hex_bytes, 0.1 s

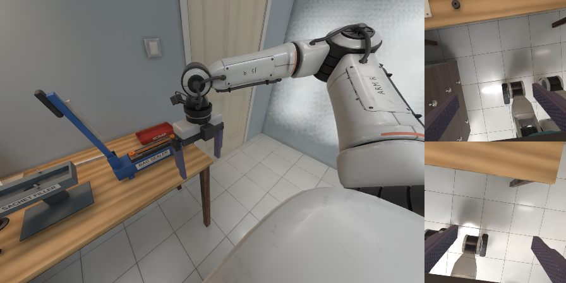R -35 339 323, 0 100 0, 75 0 66, 128. L -365 260 -46, 0 100 0, 75 0 66, 128. Base. Head -41 38. Camera 531, 0 61 79, 100 0 0

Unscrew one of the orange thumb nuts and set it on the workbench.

8097F78018008008000007F57EB7FF800800800000824800803800800
